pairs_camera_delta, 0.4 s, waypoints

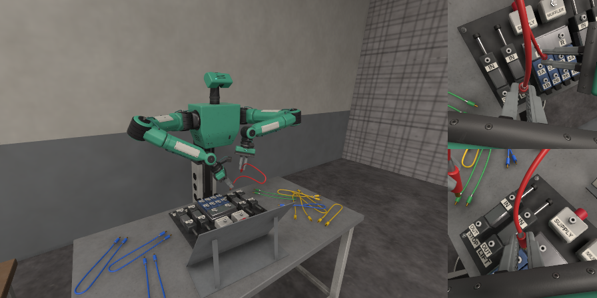R 41 205 1188, 59 74 32, 7 34 -94, 13. L 106 109 1221, -16 98 10, -99 -16 -4, 13. Base. Camera 706, 1 -96 -29

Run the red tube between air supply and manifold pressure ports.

R: position x=-18 y=+28 z=-20 rotation rx=-3.1 ry=+6.0 rz=+0.2 grip=-13 | L: position x=-9 y=+67 z=-52 rotation rx=-14.0 ry=+11.3 rz=+2.6 grip=-13 | base forward=+0 left=+0 turn_left=+0.0
